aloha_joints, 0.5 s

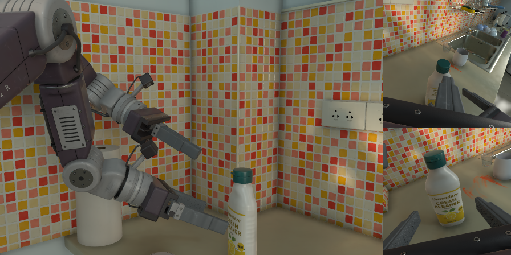R joints -40 49 109 -106 56 157, 556 -42 128, 83 -34 -44, -37 -93 1, 110. L joints 3 33 102 86 53 -126, 562 12 248, 44 -77 -46, -86 -51 1, 0. Torso joints 716. Camera 78 -577 395, 63 77 -13, 78 -63 -1
[0.061, 0.576, 1.777, 1.508, 0.917, -2.201, 0.00, -0.698, 0.857, 1.909, -1.856, 0.975, 2.732, 1.00, 0.716]

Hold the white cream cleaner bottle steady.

[0.067, 0.608, 1.765, 1.536, 0.950, -2.261, 0.00, -0.710, 0.906, 1.881, -1.874, 1.021, 2.772, 1.00, 0.716]
